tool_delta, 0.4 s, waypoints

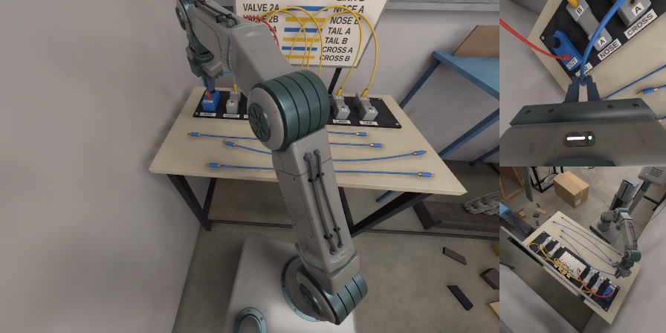R -146 299 597, -10 92 37, 73 32 -61, 13. Base. Camera 454, 0 79 61, 100 0 0

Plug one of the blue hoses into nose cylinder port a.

R554523509502524466487
